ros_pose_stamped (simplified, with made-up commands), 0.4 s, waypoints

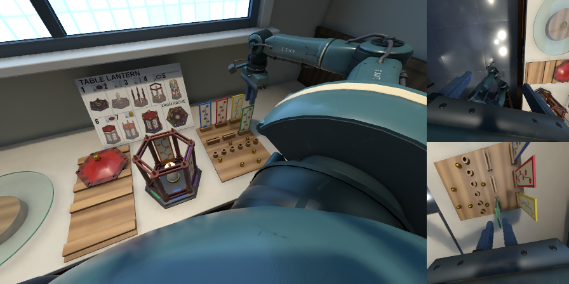R 355 -600 981, 0 0 -100, 89 -45 0, 20. L 299 332 1200, -1 0 -100, 70 -71 0, 110. Base. Head -49 48. Camera 81 -60 1372, 44 -51 -74, -76 -66 0
right_pose: {position: {x: 0.3546, y: -0.6000, z: 0.9810}, orientation: {x: 0.851, y: 0.526, z: -0.002, w: 0.001}}
right_gripper: {position: 0.0198}
left_pose: {position: {x: 0.2994, y: 0.3320, z: 1.1996}, orientation: {x: 0.925, y: 0.379, z: -0.004, w: 0.000}}
left_gripper: {position: 0.1100}
base: {forward: 0.0000, left: 0.0000, turn_left: 0.000}
head: {pan: -0.856, tilt: 0.832}

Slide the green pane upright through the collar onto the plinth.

right_pose: {position: {x: 0.3547, y: -0.5999, z: 0.9528}, orientation: {x: 0.853, y: 0.522, z: -0.002, w: 0.000}}
left_pose: {position: {x: 0.2994, y: 0.3319, z: 1.1997}, orientation: {x: 0.925, y: 0.379, z: -0.004, w: 0.000}}
base: {forward: -0.0001, left: 0.0001, turn_left: 0.000}
head: {pan: -0.855, tilt: 0.832}
